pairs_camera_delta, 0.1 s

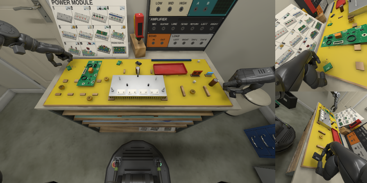R 426 1 423, 0 53 85, -95 -27 17, 8, tips 18 31 106, 18 63 108, 6 43 65, -10 40 58, -21 41 53. L -431 -165 550, 0 54 84, -78 53 -34, 18, tips 17 -24 106, 17 -71 108, 6 -44 74, -10 -40 66, -21 -39 60. Base. Head 0 45. Camera 411, 0 -54 -84

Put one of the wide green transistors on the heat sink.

R: position x=-33 y=-20 z=-32 rotation rx=-0.1 ry=+2.7 rz=+4.2 grip=-8 thumb thumb_x=+0 thumb_y=+5 thumb_z=-3 index index_x=+1 index_y=-7 index_z=-3 middle middle_x=+0 middle_y=+1 middle_z=-2 ring ring_x=+0 ring_y=+1 ring_z=-2 little little_x=+0 little_y=+1 little_z=-2 | L: position x=+0 y=+0 z=+0 grip=-1 thumb thumb_x=+0 thumb_y=+0 thumb_z=+0 index index_x=-1 index_y=+0 index_z=+0 middle middle_x=+0 middle_y=+0 middle_z=+0 ring ring_x=+0 ring_y=+0 ring_z=+0 little little_x=+0 little_y=+0 little_z=+0 | base forward=+0 left=+0 turn_left=+0.0
